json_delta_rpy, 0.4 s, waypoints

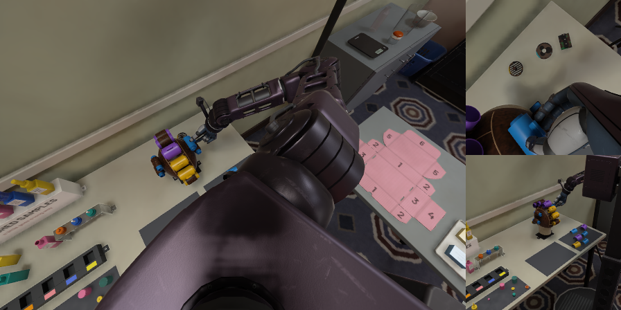R 404 -203 980, 37 79 -48, 16 -57 -81, 19, tips 14 22 104, 19 56 105, 5 53 104, -8 33 50, -19 33 46. Base. Head -51 66. Camera 88 -49 1550, 26 -31 -91, -78 -63 0

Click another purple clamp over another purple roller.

{"arm": {"position": {"x": -12.6, "y": -16.9, "z": 5.7}, "rotation": {"roll": -2.2, "pitch": -0.8, "yaw": 2.3}, "grip": 0.23, "thumb": {"thumb_x": -1.0, "thumb_y": 2.3, "thumb_z": 0.0}, "index": {"index_x": 1.0, "index_y": 0.0, "index_z": 0.0}, "middle": {"middle_x": 1.0, "middle_y": 2.0, "middle_z": 1.0}, "ring": {"ring_x": -0.2, "ring_y": 0.1, "ring_z": 3.2}, "little": {"little_x": 1.0, "little_y": -1.0, "little_z": 4.0}}, "base": {"forward": 0.1, "left": 0.1, "turn_left": 0.0}, "head": {"pan": 0.2, "tilt": -0.1}}
